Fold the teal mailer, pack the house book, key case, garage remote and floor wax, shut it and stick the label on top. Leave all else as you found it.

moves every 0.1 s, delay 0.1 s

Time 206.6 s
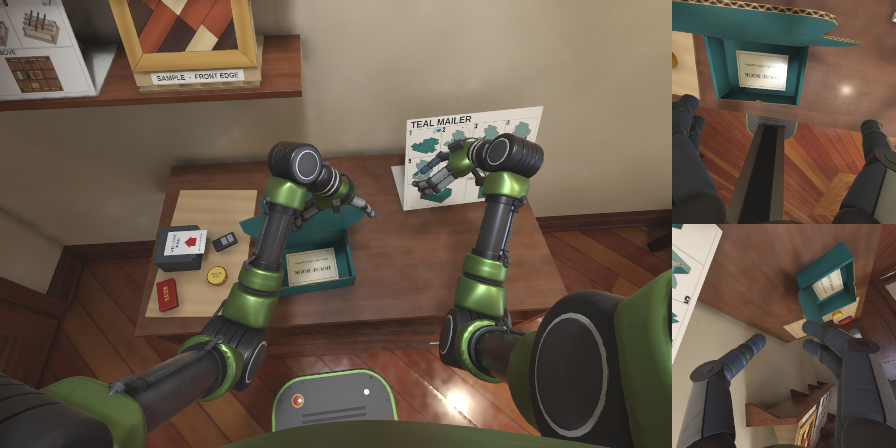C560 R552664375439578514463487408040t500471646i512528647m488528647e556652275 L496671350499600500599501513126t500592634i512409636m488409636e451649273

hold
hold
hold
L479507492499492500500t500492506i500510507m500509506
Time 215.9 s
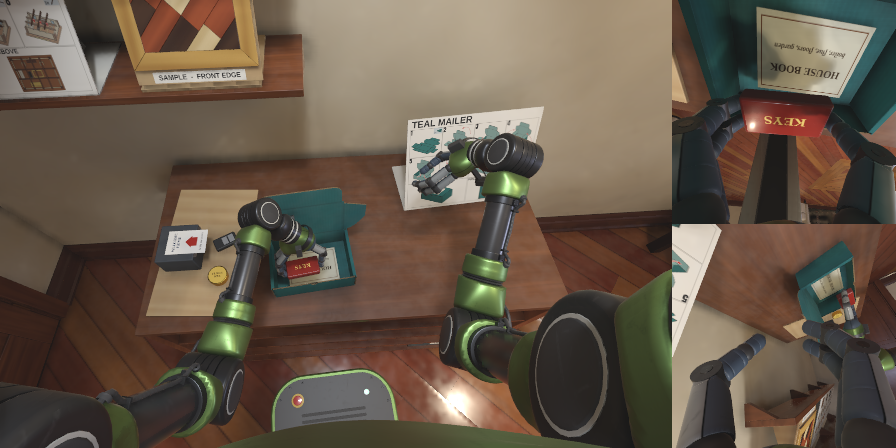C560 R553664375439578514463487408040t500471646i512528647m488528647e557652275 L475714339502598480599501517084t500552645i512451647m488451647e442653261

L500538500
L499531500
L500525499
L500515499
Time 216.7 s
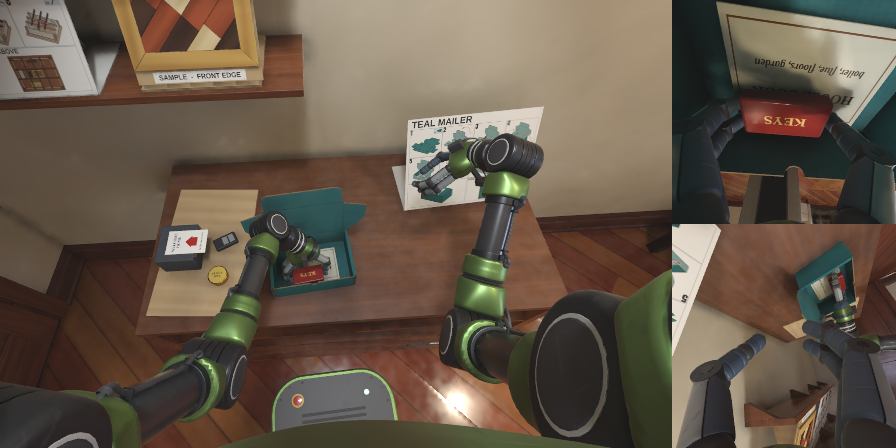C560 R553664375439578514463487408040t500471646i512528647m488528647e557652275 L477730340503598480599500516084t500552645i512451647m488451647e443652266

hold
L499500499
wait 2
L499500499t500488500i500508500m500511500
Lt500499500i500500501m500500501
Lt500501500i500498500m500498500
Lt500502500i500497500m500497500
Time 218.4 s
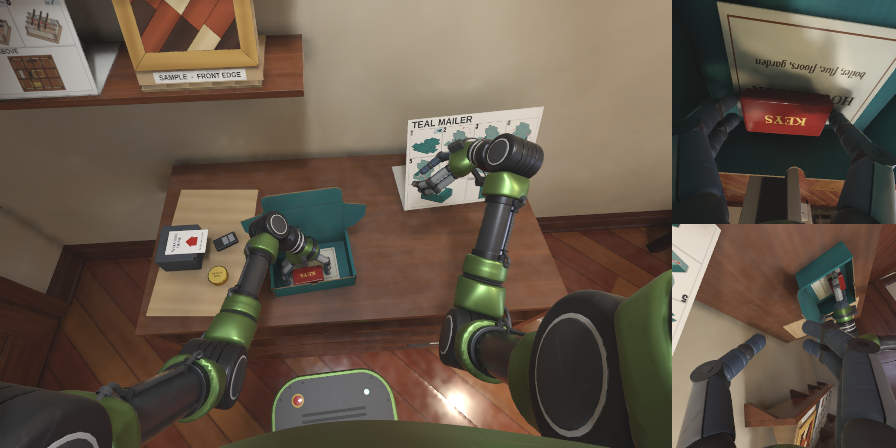C560 R553664375439578514463487408040t500471646i512528647m488528647e557652275 L477730339503598480599500516101t500560646i512442647m488442647e443652266

L498449496501501501500
L496447492504503503500
L493452486508506505500
L488465481510514507500
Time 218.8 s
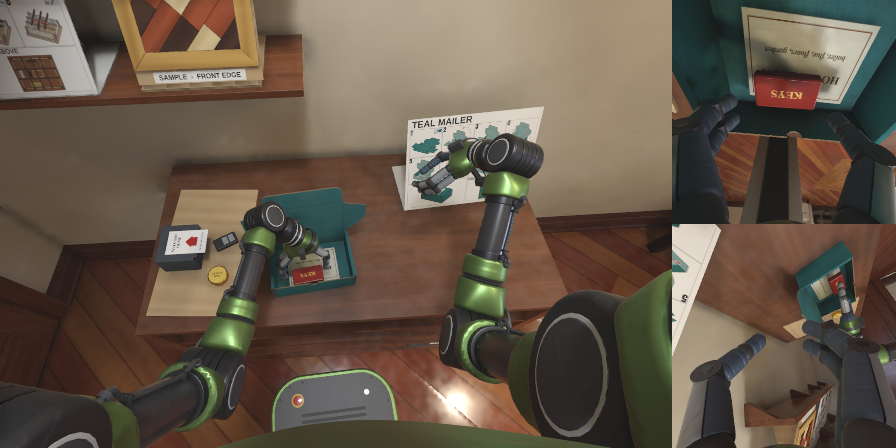C560 R553664375439578514463487408040t500471646i512528647m488528647e557652275 L476716339502598481599501515100t500559646i512442647m488442647e443653261

L484478479512523507500
L481489484512533505500
L480495493510541503500
L480498501511547501500
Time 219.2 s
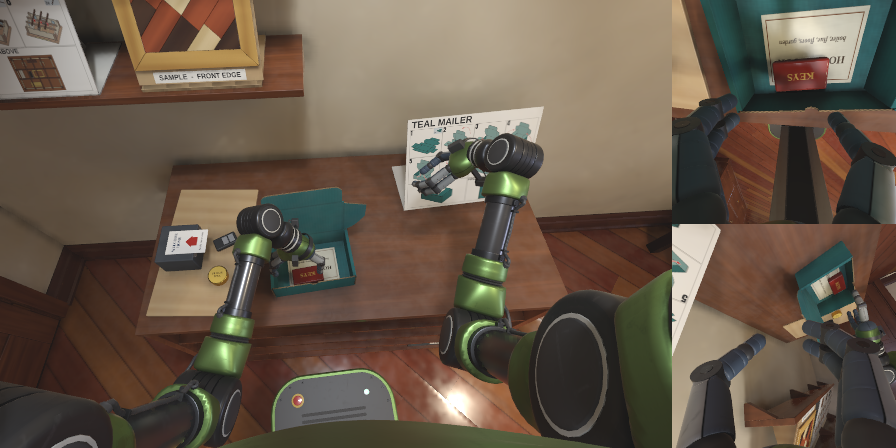C560 R553664375439578514463487408040t500471646i512528647m488528647e557652276 L471707334493600495600507493100t500559646i512442647m488442647e441655253

L481498506513550501500
L481499507517551503500
L481499506522551506500
L481499506524551509500
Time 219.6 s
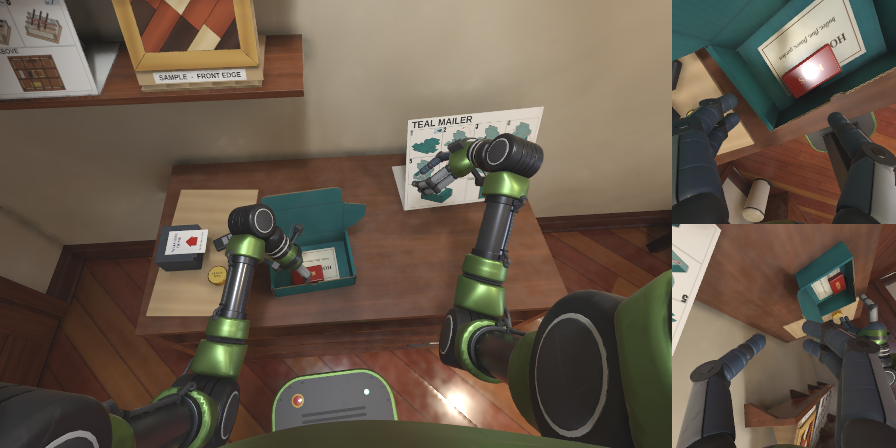C560 R553664375439578514463487408040t500471646i512528647m488528647e557652275 L465706335494599514582513444100t500559646i512442647m488442647e441655252

L481499506523550513500
L482499507519549516500
L482499508515548519500
L482499509510548521500
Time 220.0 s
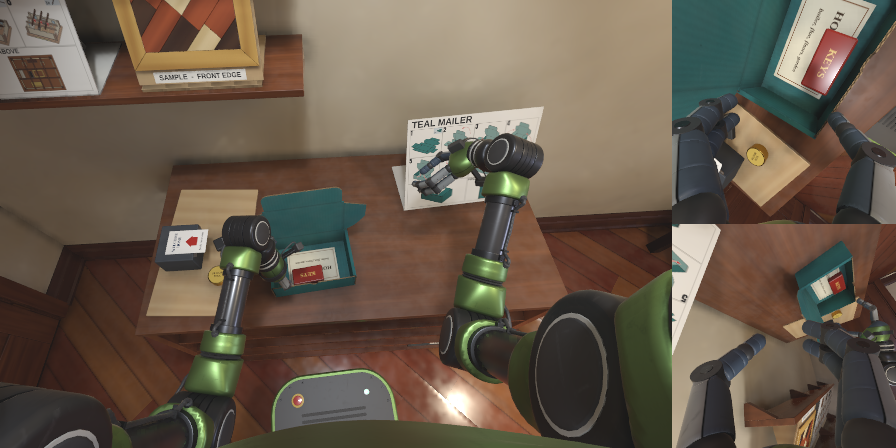C560 R553664375439578514463487408040t500471646i512528647m488528647e557652276 L459706339499591542536539416100t500559646i512442647m488442647e440656245

L482498509506547523500
L482498510501547524500
L482498510496546525500
L482498510490547525500
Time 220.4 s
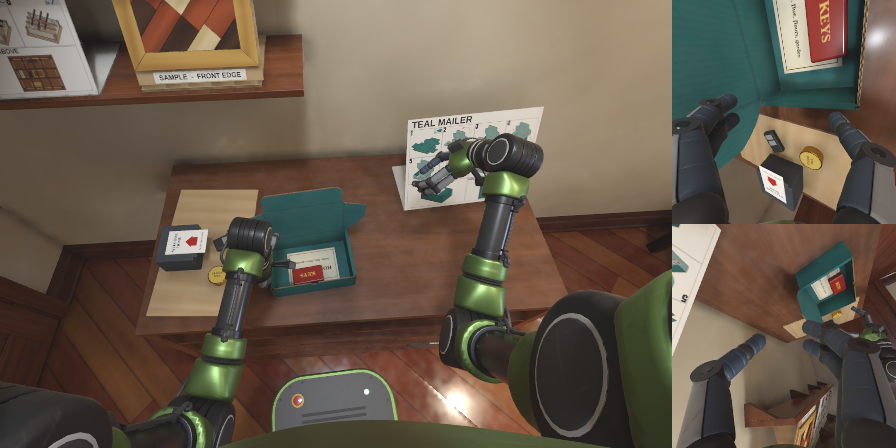C560 R553664375439578514463487408040t500471646i512528647m488528647e557652276 L453706342503586550478550416100t500559646i512442647m488442647e440656244

L482498510484547525500
L482497512479548523500
L482497512476549521500
L482497512476550518500
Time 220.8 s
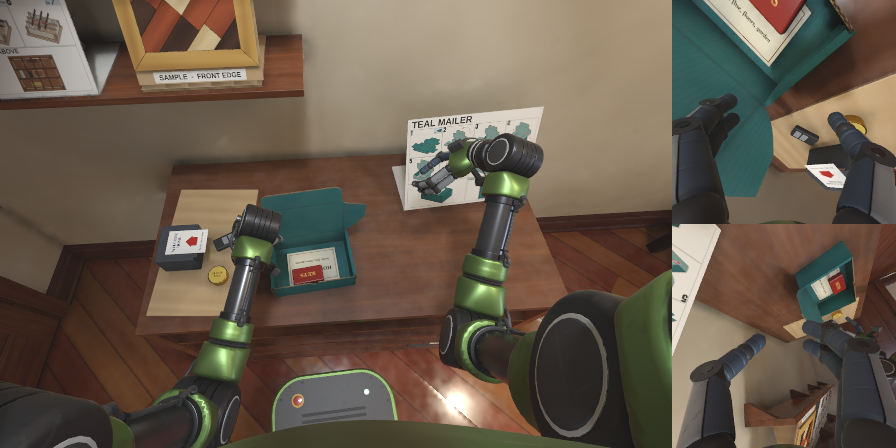C560 R553664375439578514463487408040t500471646i512528647m488528647e557652276 L447705346502593536426525438100t500559646i512442647m488442647e442655253

L481498511479551515500
L480499510485552511500
L478500510491552508500
L474502513497551504500
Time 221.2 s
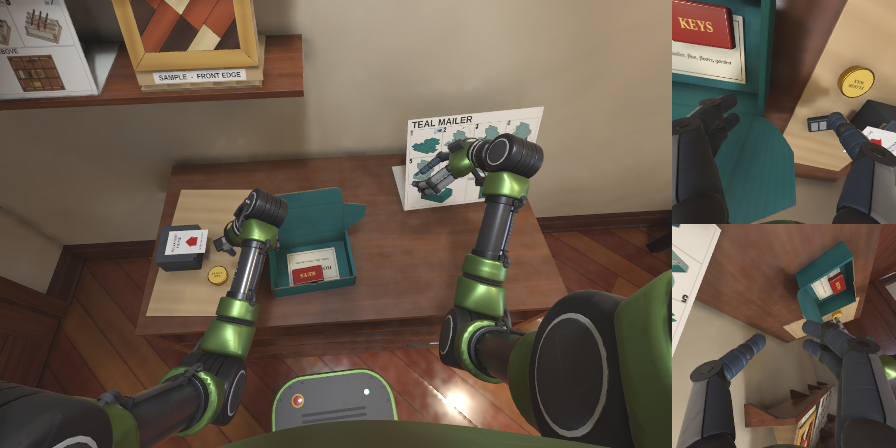C560 R553664375439578514463487408040t500471646i512528647m488528647e557652275 L440705350498599510400498495100t500559646i512442647m488442647e443654260

L469506517500550502500
L461512523501550499500
L454517529500549498500
L448521534500548498500
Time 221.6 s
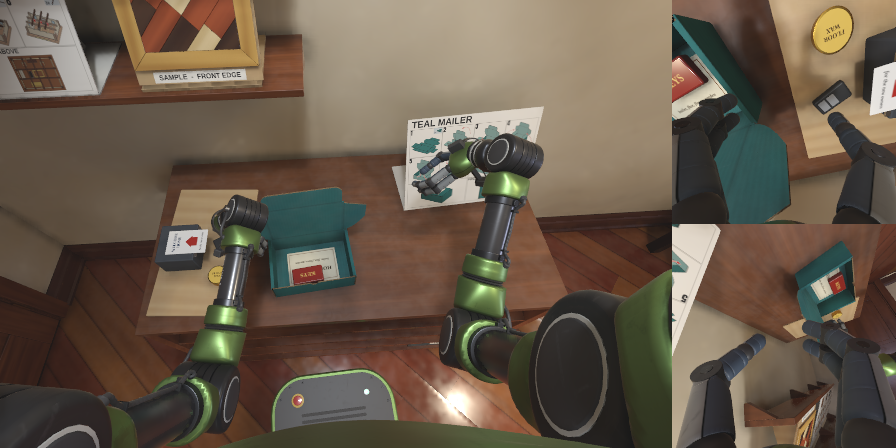C560 R553664375439578514463487408040t500471646i512528647m488528647e557652276 L432707356500600508410497544100t500559646i512442647m488442647e440654257

L444523537499547498500
L452519532500538498500
L468511520501524499500
hold
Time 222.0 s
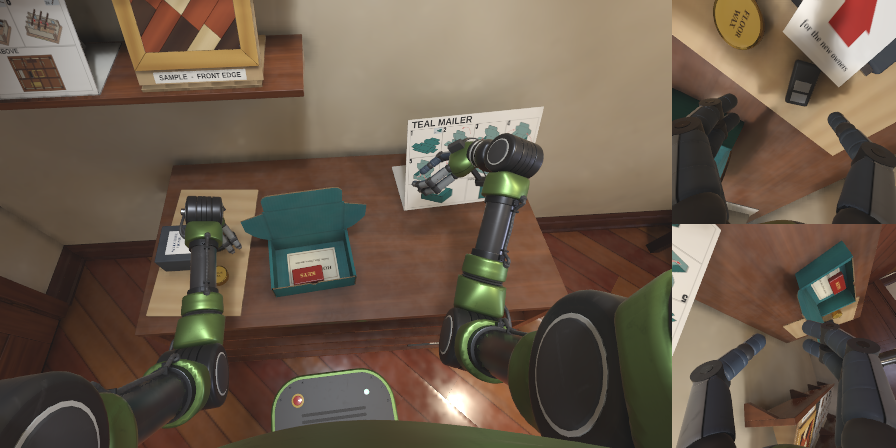C560 R553664375439578514463487408040t500471646i512528647m488528647e557652275 L415714367506600503445501584100t500559646i512442647m488442647e435652265

hold
hold
L501499499
hold
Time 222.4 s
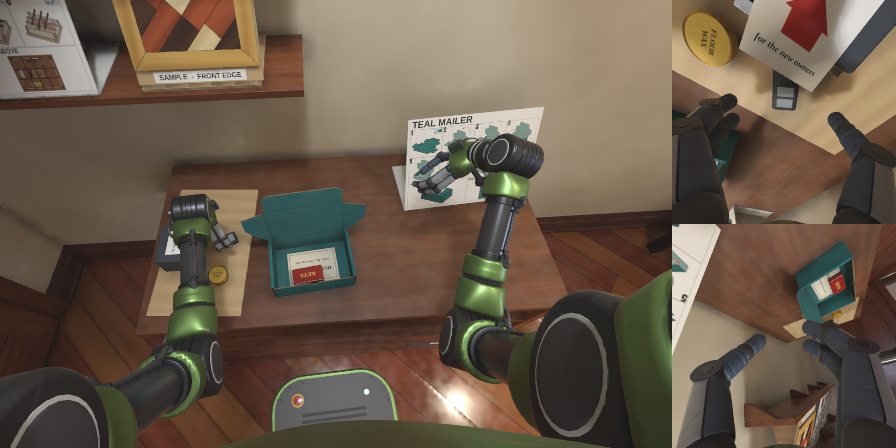C560 R553664375439578514463487408040t500471646i512528647m488528647e557652275 L412715370507600504453500588100t500559646i512442647m488442647e434652267

hold
hold
hold
L501499499
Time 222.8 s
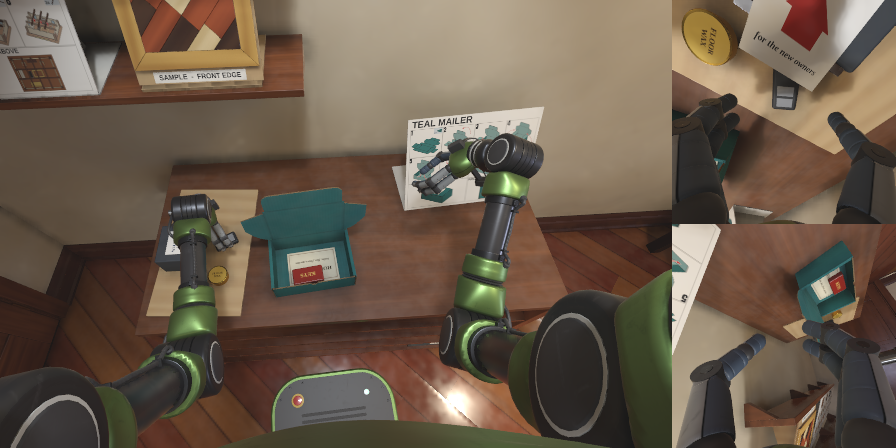C560 R553664375439578514463487408040t500471646i512528647m488528647e557652275 L412715370507600504453500588100t500559646i512442647m488442647e434652267

hold
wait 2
L500511499500501499500t500496500i500504500m500503500
L500522499500502499500t500488500i500512500m500511500
L500530499t500488500i500512500
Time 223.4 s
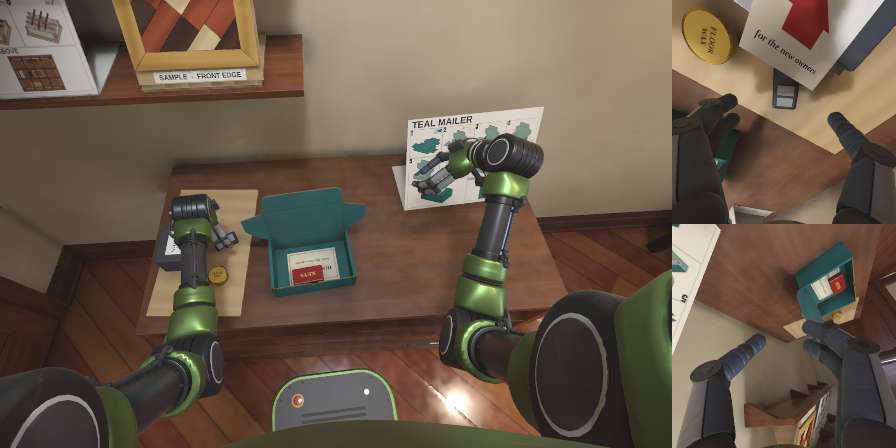C560 R553664375439578514463487408040t500471646i512528647m488528647e557652275 L412716370507600504453500588099t500558646i512443647m488442647e434652268

L500531499501502500500t500488500i500512500m500511500
L500528499t500489500i500512500m500511500
L500524499t500495500i500505500m500510500
L500520499t500495500i500505500m500505500
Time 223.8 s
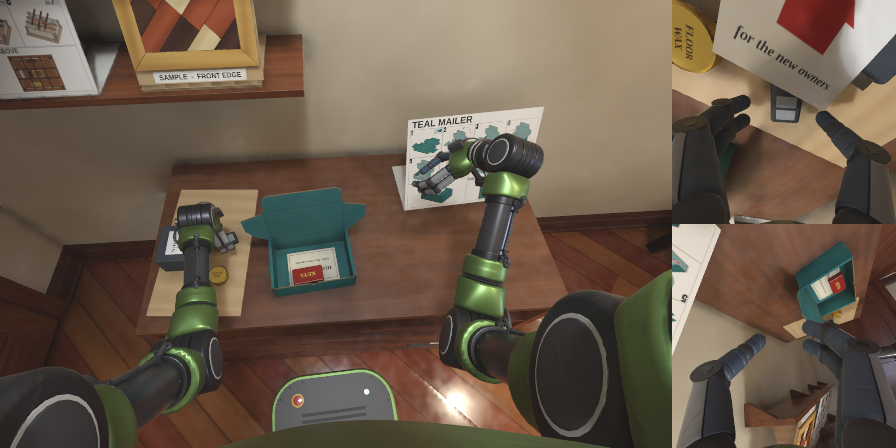C560 R553664375439578514463487408040t500471646i512528647m488528647e557652275 L412726370508600504455500589069t500543646i512458647m488456647e433651269

L500517499t500499500i500501500m500500499
L500511499t500493499i500506499m500504499
Lt500498500i500502500m500502500
L500501499t500494499i500505500m500506500
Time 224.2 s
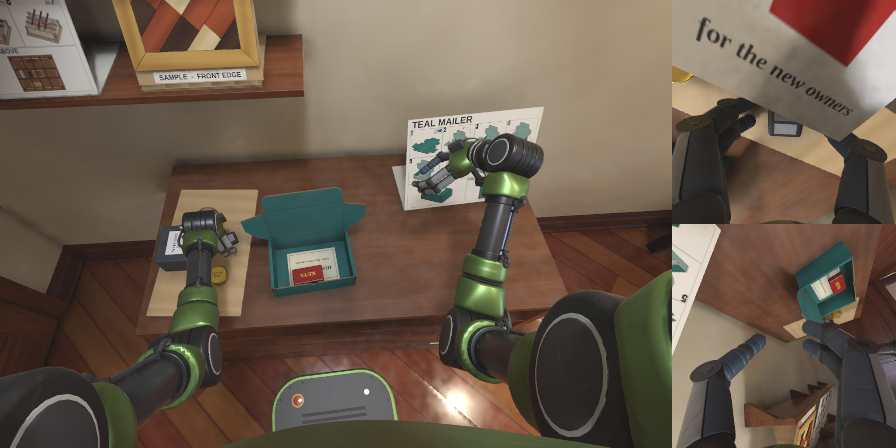C560 R553664375439578514463487408040t500471646i512528647m488528647e557652275 L412732370508600504455500590058t500537645i512462646m488462646e433651271

Lt500502500i500501500m500500501
L500501499500500500500m500499500
Li500501501
L499494499500498500500i500502501
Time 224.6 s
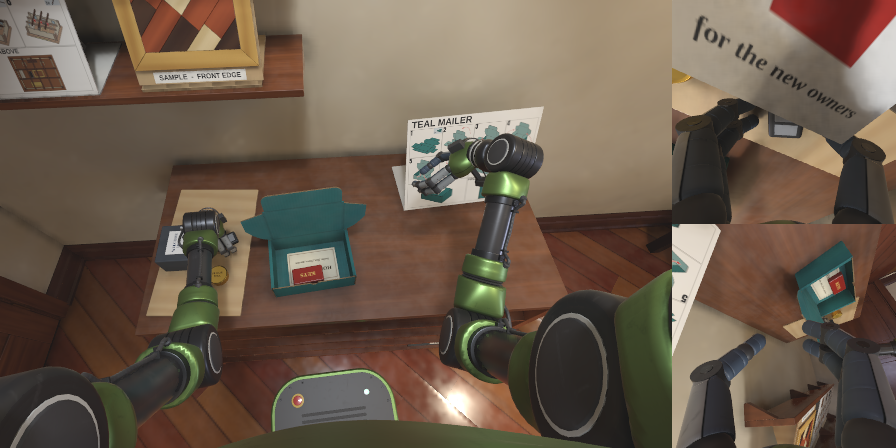C560 R553664375439578514463487408040t500471646i512528647m488528647e557652276 L412732370508600504455500590057t500537645i512462646m488464647e433651271

L498482497500495500500
L497476496501492500500
L496478494501489500500
L496491493500488500500i500499499
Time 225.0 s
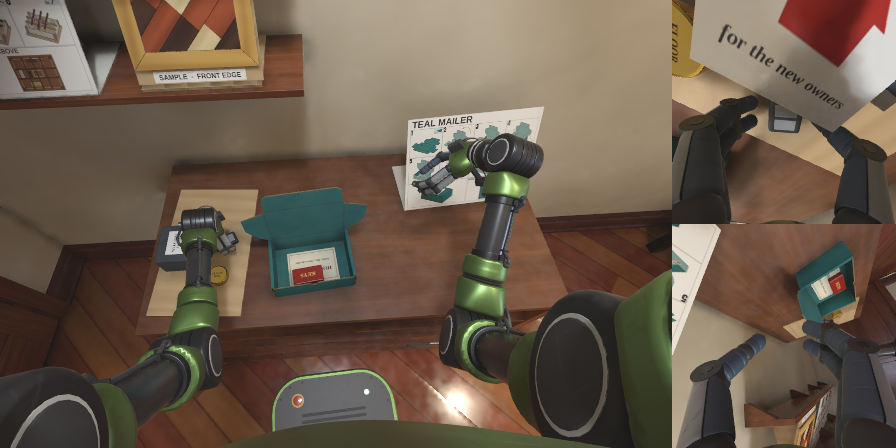C560 R553664375439578514463487408040t500471646i512528647m488528647e557652275 L412728369508600504452500587058t500538645i512464647m488463647e433651269

L496504495500488500500
L497515496500491500500i500499500
L499520498
L500518498
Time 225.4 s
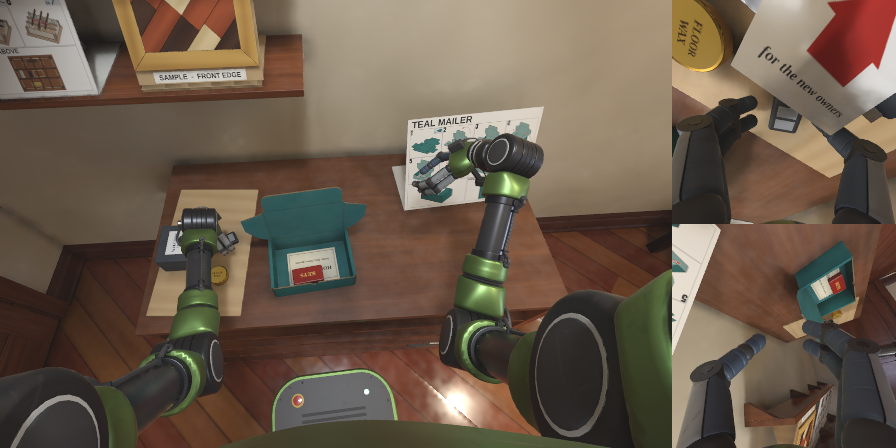C560 R553664375439578514463487408040t500471646i512528647m488528647e557652276 L410728368507600505441500580058t500538645i512463646m488463647e434652268

L500511499
hold
hold
Li500501500
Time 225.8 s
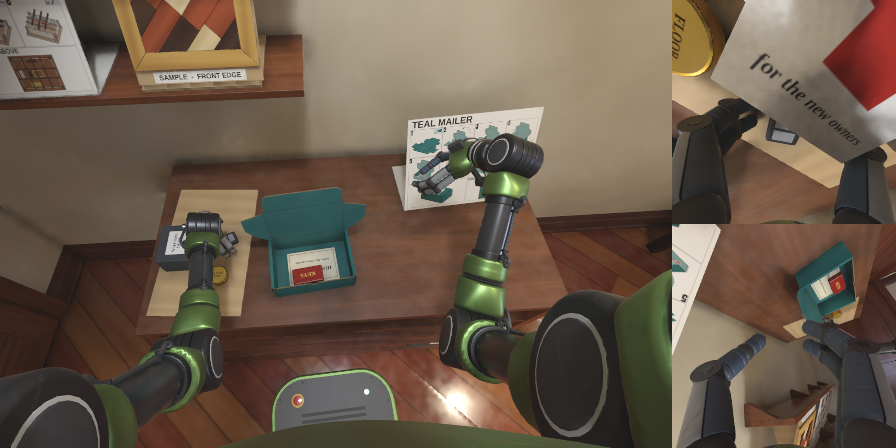C560 R553664375439578514463487408040t500471646i512528647m488528647e557652275 L410732368507600505439500579059t500538645i512462647m488463647e433651270

hold
L500499498499500501500
L499487497496499501500
L498474497491499502500
L498468498487501503500
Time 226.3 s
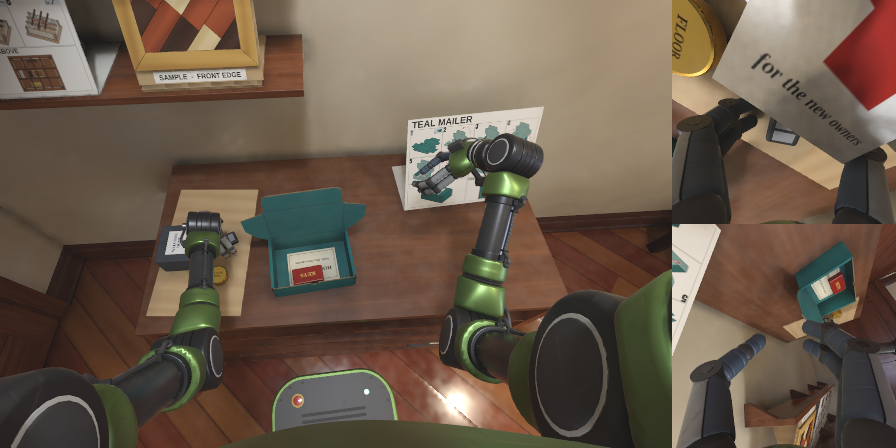C560 R553664375439578514463487408040t500471646i512528647m488528647e557652275 L410732367507600504439501579058t500538645i512463646m488463647e434651270

L499472499485505503500
L502484503488513502500
L505493507494519500500
L504500507502521497500
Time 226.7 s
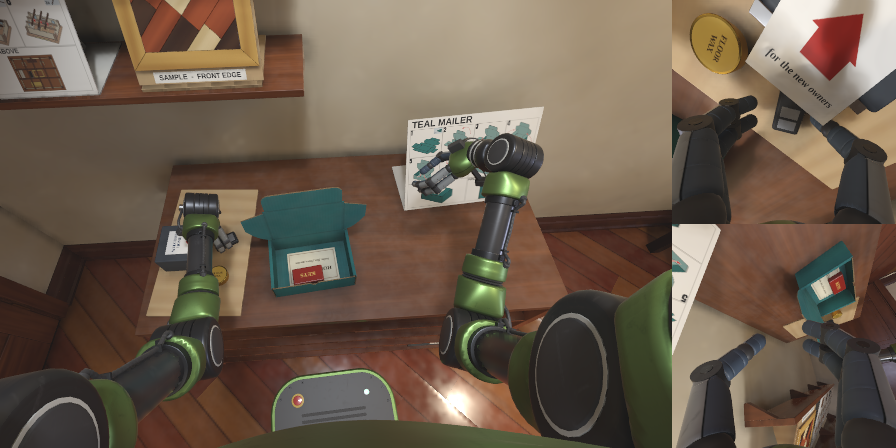C560 R553664375439578514463487408040t500471646i512528647m488528647e557652275 L410723367503599489442510581058t500538645i512463646m488463646e433649275

L501502503507518496500
L495503495506509496500
L490506488503500498500
L487511486500494499500
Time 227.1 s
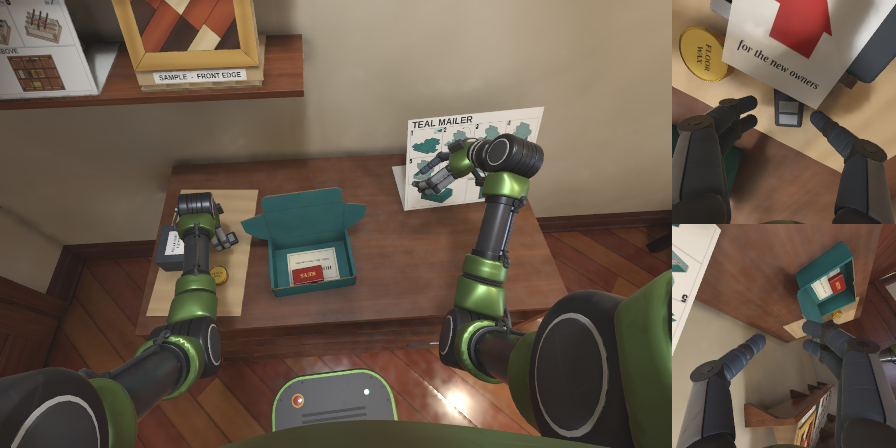C560 R553664375439578514463487408040t500471646i512528647m488528647e557652275 L411723368504600492461509591058t500538645i512463646m488463646e433650274

L488517486498492500500
L492521490498494501500
L496522494499496501500
L499516497
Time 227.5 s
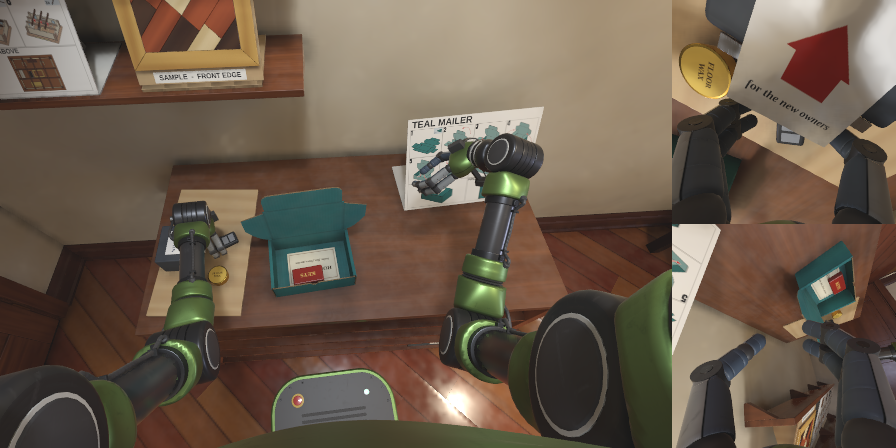C560 R553664375439578514463487408040t500471646i512528647m488528647e557652275 L407728365505599491455510589058t500538645i512463646m488463646e432650272

L500510498
hold
Lt500500501
hold
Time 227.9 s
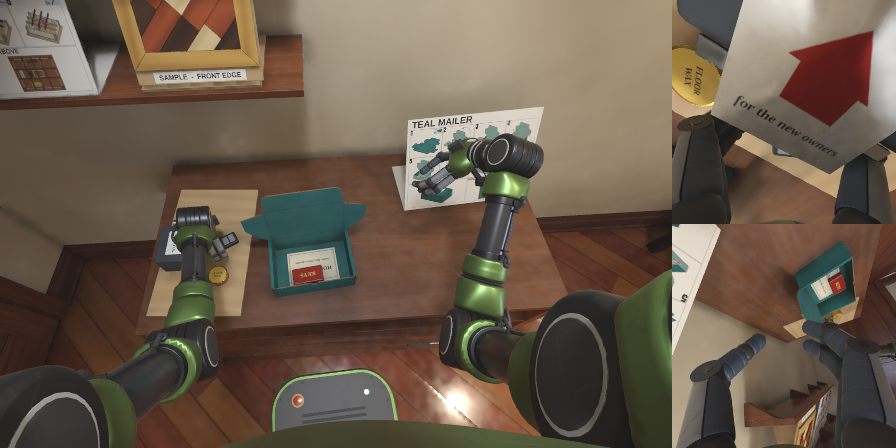C560 R553664375439578514463487408040t500471646i512528647m488528647e557652276 L406732365505600492453510588058t500538645i512463646m488463646e431650273

Lt500501501
L502494500498499499500t500511501i500492500m500492500
L506480505497496499500t500520500i500485500m500485500
L512468516494491500500t500522499
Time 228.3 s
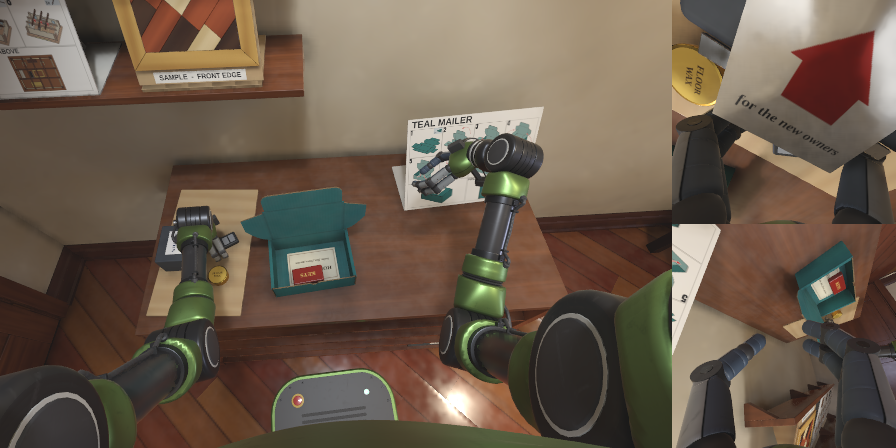C560 R553664375439578514463487408040t500471646i512528647m488528647e557652276 L407731365505599491452510587066t500542646i512459647m488459647e431650273

L519464528492484500500t500510499
L525470535490477499500t500500499
L526479538489470498500t500496500
L523486533491463498500
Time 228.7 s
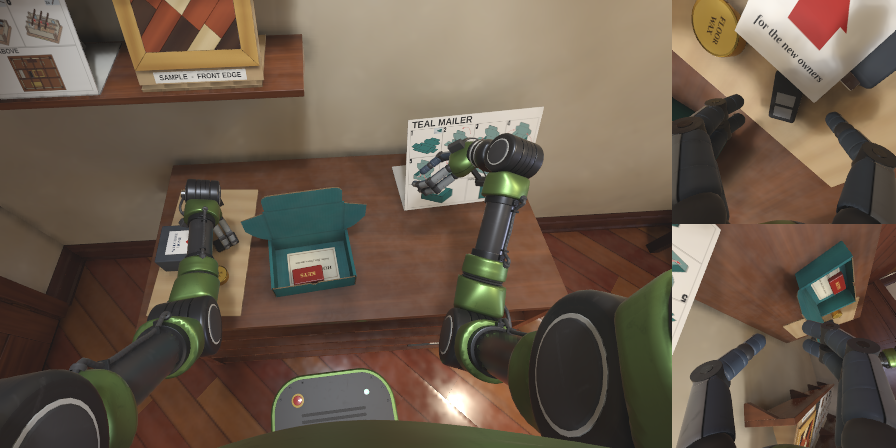C560 R553664375439578514463487408040t500471646i512528647m488528647e557652276 L413721373508598483437518576090t500555645i512449647m488448647e432646283

L517490523494458498500
L510493511498453500500
L504494502500450501500
L501495497501449502500
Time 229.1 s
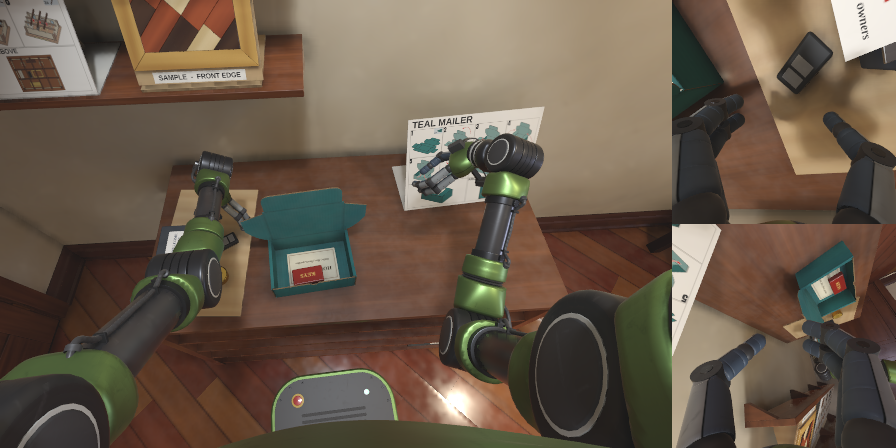C560 R553664375439578514463487408040t500471646i512528647m488528647e557652275 L419718380518597483410523536088t500553645i512449646m488448647e433634300

L500496495502448502500
L500496495502448503500
L500496495501448503500
L500496495500448503500
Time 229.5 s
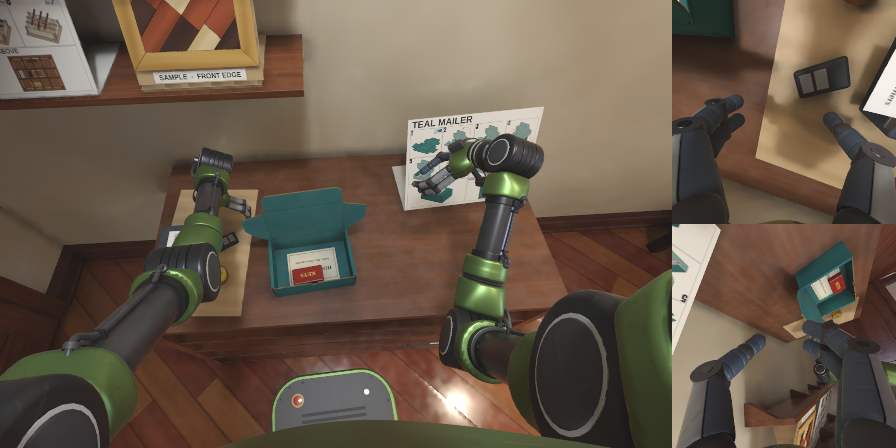C560 R553664375439578514463487408040t500471646i512528647m488528647e557652275 L419717380522598498404521480088t500553645i512449646m488448647e433633302

L500497495499448503500
L500497494499448503500
L501497494499448503500
L501496494498448503500
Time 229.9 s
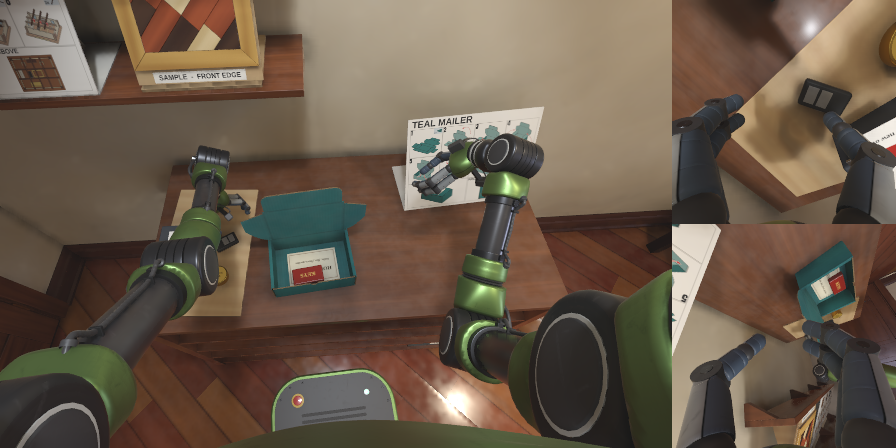C560 R553664375439578514463487408040t500471646i512528647m488528647e557652275 L419717379516598509432518429088t500553645i512449646m488448647e432631304

L501496495498448503500
L500496496497448502500
L500497495497448502500
L500496496497448501500
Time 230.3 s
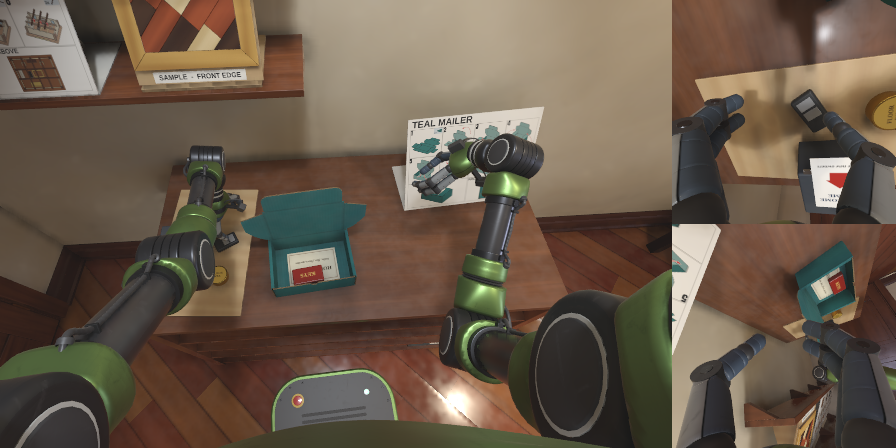C560 R553664375439578514463487408040t500471646i512528647m488528647e557652275 L420716378506599514483514403088t500553645i512449646m488448647e431629306

L501496495497448501500
L501496495497448500500
L501497495497448500500
L500496496497448499500
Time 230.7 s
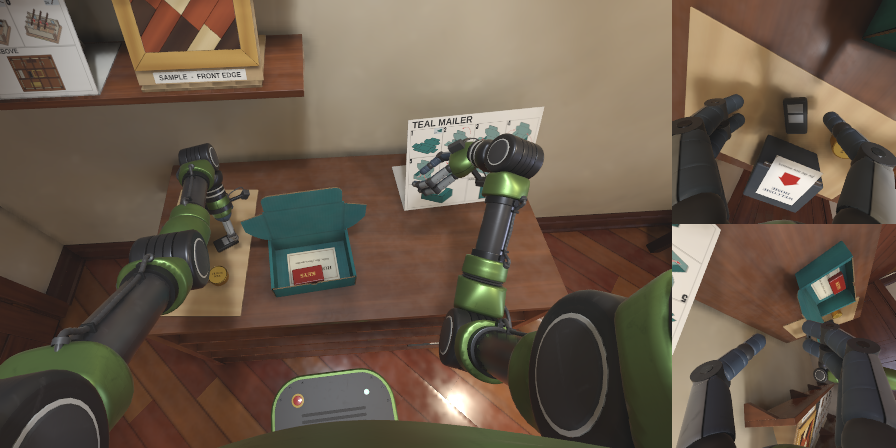C560 R553664375439578514463487408040t500471646i512528647m488528647e557652275 L420715376497599511541511409088t500553645i512449646m488448647e428629306

L500497496497448499500
L500497495497448498500
L500497495497448498500
L500496495498448497500
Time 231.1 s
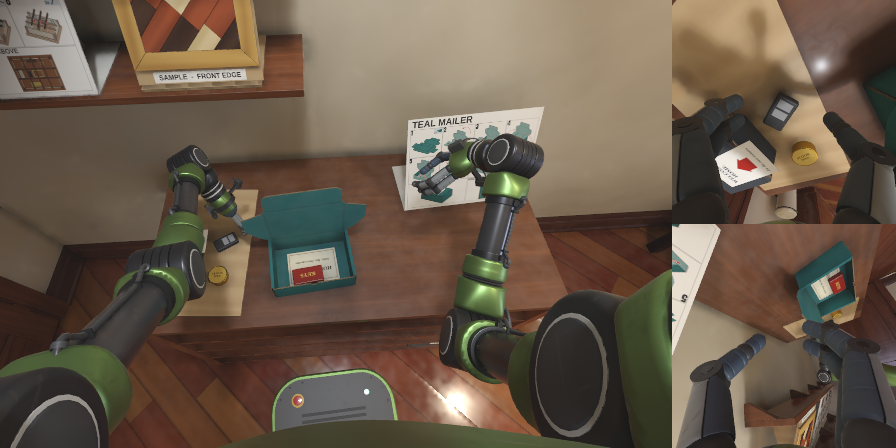C560 R553664375439578514463487408040t500471646i512528647m488528647e557652275 L420714376493600504585508448088t500553645i512449646m488448647e426632302

L500496496498448497500
L500497496498448497500
L500497496499448497500
L500497495499448497500
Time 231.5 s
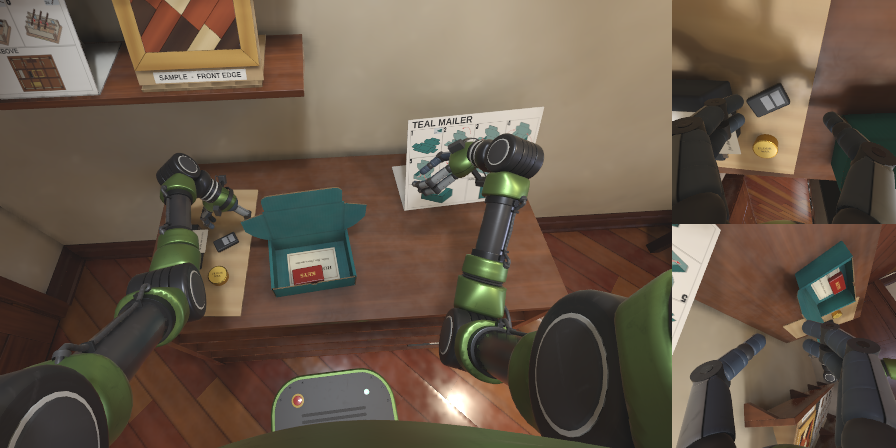C560 R553664375439578514463487408040t500471646i512528647m488528647e557652275 L420713375496600497599505512088t500553645i512449646m488448647e426639292

L500497495500449497500
L498500494500449496500
L495504493501448497500
L492510492501448497500
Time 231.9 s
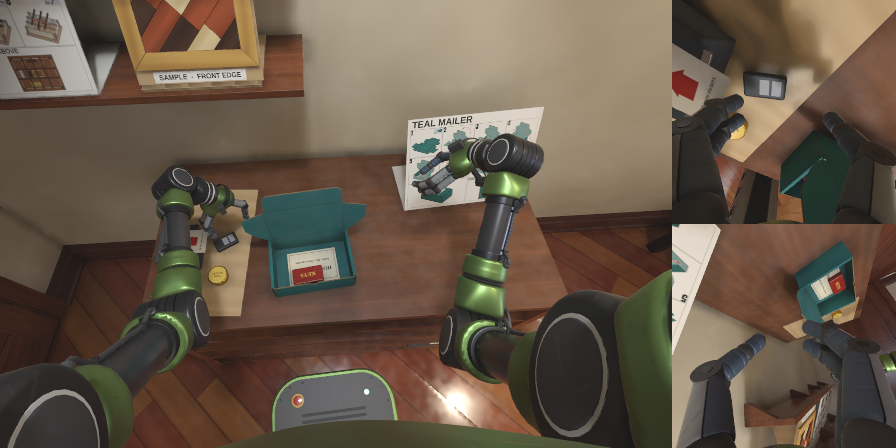C560 R553664375439578514463487408040t500471646i512528647m488528647e557652275 L419713373501600495581502559088t500553645i512449646m488448647e427644284

L488516491500448498500
L486521490500451497500
L485526490500455498500
L487528491501462498500
